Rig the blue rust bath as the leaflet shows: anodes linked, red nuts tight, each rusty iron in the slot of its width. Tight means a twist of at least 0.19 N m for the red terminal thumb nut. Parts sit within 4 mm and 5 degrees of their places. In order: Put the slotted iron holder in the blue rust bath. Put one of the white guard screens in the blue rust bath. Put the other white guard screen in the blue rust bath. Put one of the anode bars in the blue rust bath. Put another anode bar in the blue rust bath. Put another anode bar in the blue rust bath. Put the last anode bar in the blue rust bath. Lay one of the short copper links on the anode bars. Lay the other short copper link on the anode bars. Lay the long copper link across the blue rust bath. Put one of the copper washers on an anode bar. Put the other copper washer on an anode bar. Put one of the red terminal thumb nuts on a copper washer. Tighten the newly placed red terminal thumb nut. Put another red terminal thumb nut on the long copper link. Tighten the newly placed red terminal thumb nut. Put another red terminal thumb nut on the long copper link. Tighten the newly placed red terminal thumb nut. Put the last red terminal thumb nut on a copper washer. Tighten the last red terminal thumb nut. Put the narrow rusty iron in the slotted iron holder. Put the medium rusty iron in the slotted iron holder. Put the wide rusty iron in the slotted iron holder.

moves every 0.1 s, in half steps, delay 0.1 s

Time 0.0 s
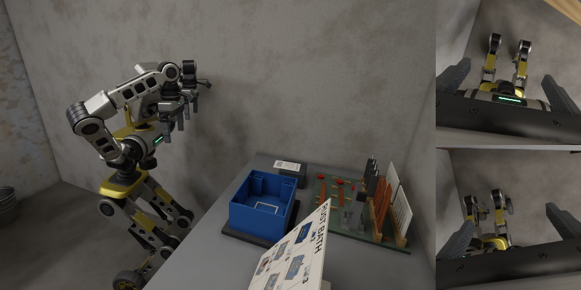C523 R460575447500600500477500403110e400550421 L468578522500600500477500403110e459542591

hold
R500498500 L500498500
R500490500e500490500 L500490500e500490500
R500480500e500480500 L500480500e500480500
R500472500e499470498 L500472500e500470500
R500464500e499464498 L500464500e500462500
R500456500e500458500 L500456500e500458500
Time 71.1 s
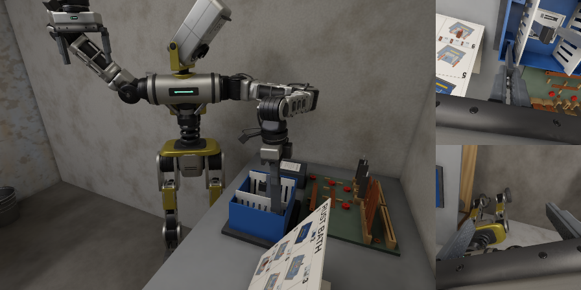C523 R404512436500600500400500496110e363487487 L539594397510599501544495590007e574545455

L498512501
L496504499
L491500499
hold
L497500499501498502500
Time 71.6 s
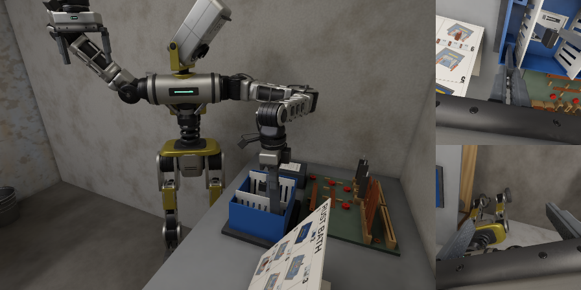C523 R404512436500600500400500496110e363487487 L538597396511599501544495590007e574547455

L504500501500500506500
L509500501500500513500
L513500502499500515500
L511502502498500513500
L507504502
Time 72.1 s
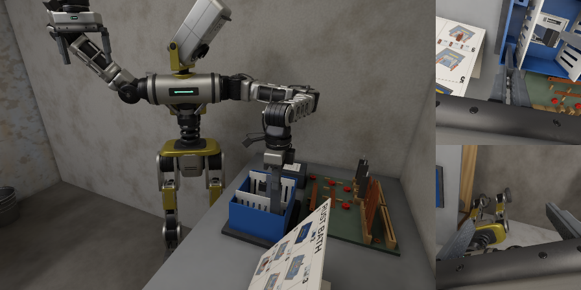C523 R404512436500600500400500496110e363487487 L540597396503600500544498590007e576547457

L503508501501500502500
hold
hold
hold
L501520502
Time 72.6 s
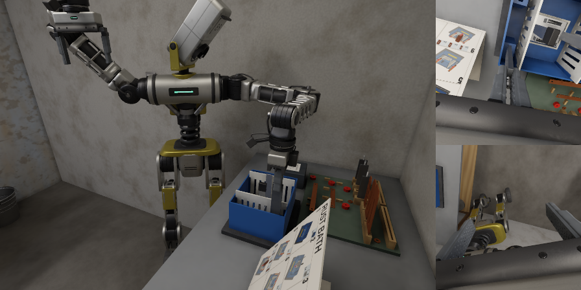C523 R404512436500600500400500496110e363487487 L541598397500600500544500590007e577548459

L501544502
L503556501
L502556499e497514499
L500548500
L500538500
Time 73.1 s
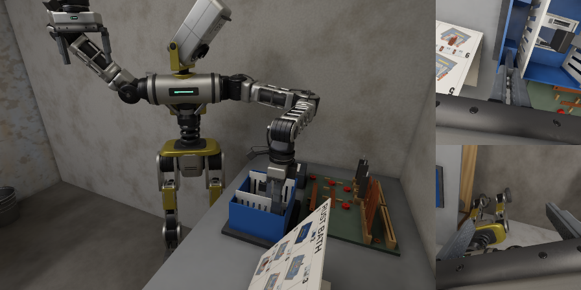C523 R404512436500600500400500496110e363487487 L542610397500600500544500590007e577552459

L501528502
L501520502
L501512502
hold
hold
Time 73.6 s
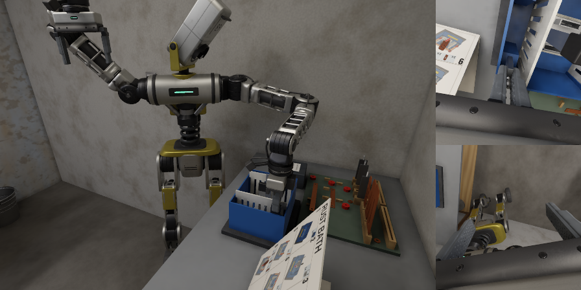C523 R404512436500600500400500496110e363487487 L542617397500600500544500590007e577554459

hold
L500500500502500499512
hold
hold
hold
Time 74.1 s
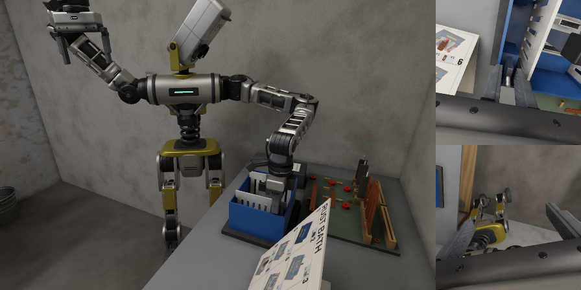C523 R404512436500600500400500496110e363487487 L542617397500600501544499590019e576554459

L500488500
L500468500
L501446502
L503428503
L523428511
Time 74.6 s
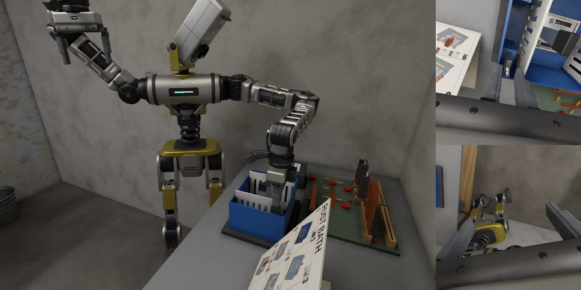C523 R404512436500600500400500496110e363487487 L542609397500600501544499590019e577552459

L557448524
L582472535
L592488540
L594498544
L595500543500500500500
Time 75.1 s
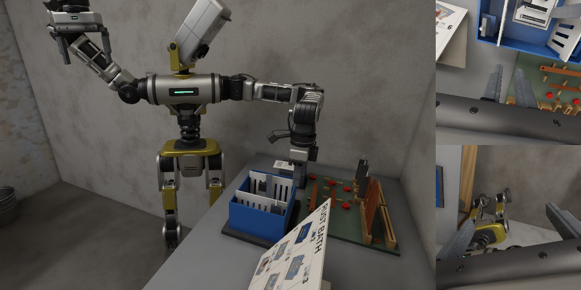C523 R404512436500600500400500496110e363487487 L560599405500600500544500590019e585547470

L595500543
L597500540
L597500540
L595500543
L595500543
